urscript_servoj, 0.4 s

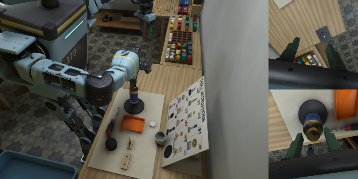R joints 96 12 -98 98 -97 83 -94, 392 11 195, 0 -1 -100, 3 -100 1, 49. L joints 120 62 -96 116 -79 95 -76, 399 305 366, 2 0 -100, -77 63 -1, 62. Torso joints 501. Base. Camera 582 -687 889, -18 68 -71, 97 24 -2
servoj([1.6778, 0.2010, -1.7039, 1.7152, -1.6878, 1.4431, -1.6421]) # right
rq_move(142) # right
servoj([2.0879, 1.0889, -1.6676, 2.0242, -1.3744, 1.6645, -1.3183]) # left
rq_move(111) # left
set_torso([0.501])
set_base([0.000, 0.000, 0.0000])

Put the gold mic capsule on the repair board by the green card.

rq_move(179) # right
